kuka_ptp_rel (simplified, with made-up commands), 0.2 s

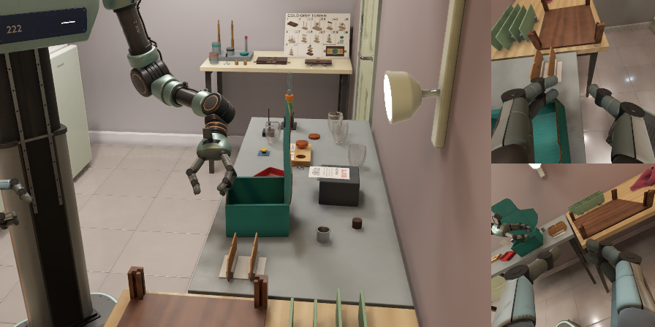R joints -41 27 110 128 -24 -3, 370 -220 976, 81 53 -25, 44 -83 -35, 37, tips 0 -28 145, 12 27 146, -12 27 146. L joints -5 16 94 60 -57 19, 514 189 936, 53 -59 -61, -80 -58 -14, 45, tips 0 32 145, 12 -31 147, -12 -31 147. Torso joints 870. Base. Camera 1463 -556 1521, -68 62 -40, 68 74 -1

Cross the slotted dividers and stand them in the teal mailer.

R: PTP_REL {A1 -0.08, A2 -0.02, A3 0.08, A4 0.02, A5 0.03, A6 -0.07}
R: GRIP(37.6)
L: PTP_REL {A1 11.78, A2 -5.15, A3 -7.92, A4 -15.69, A5 -11.76, A6 8.66}
L: GRIP(46.3)
